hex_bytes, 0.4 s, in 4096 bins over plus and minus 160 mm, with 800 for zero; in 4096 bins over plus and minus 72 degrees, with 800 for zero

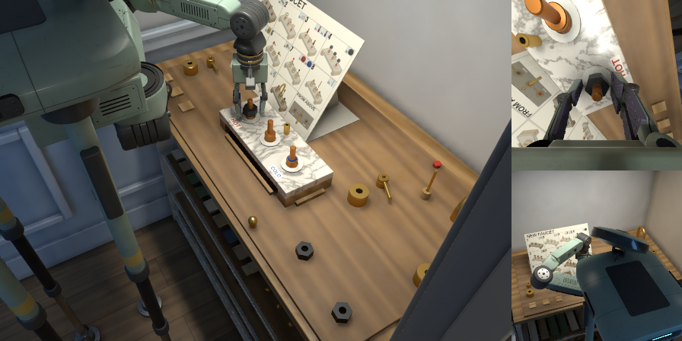R -16 736 910, -1 100 0, -100 -1 -1, 48. Base. Camera 838, 0 73 68, 100 0 0

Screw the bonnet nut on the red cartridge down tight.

8038037FF80180324998D800800800
